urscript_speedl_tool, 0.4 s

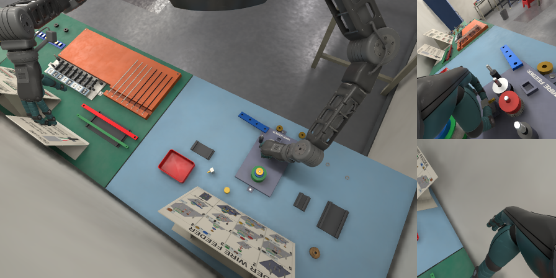R -507 563 379, 0 100 0, -6 0 -100, 96, tips 15 -12 123, 21 106 124, 4 106 125, -13 107 122. L 156 938 332, -4 100 -1, 85 3 -53, 4, tips 18 -33 106, 19 -59 108, 6 -44 63, -10 -42 56. Base. Camera 974, -9 91 40, 100 10 0

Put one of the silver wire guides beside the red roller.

speedl(in_tool([0.000, 0.000, 0.000, 0.00, 0.00, 0.00]), a=5) # right
rq_move(0) # right
set_thumb([0.000, 0.000, 0.000]) # right
set_index([0.000, 0.000, 0.000]) # right
set_middle([0.000, 0.000, 0.000]) # right
set_ring([0.000, 0.000, 0.000]) # right
speedl(in_tool([0.000, 0.001, 0.012, 0.00, 0.00, 0.00]), a=5) # left
rq_move(255) # left
set_thumb([0.000, 0.000, 0.000]) # left
set_index([0.000, 0.000, 0.000]) # left
set_middle([0.000, 0.000, 0.000]) # left
set_ring([0.000, 0.000, 0.000]) # left
set_base([0.000, 0.000, 0.000])
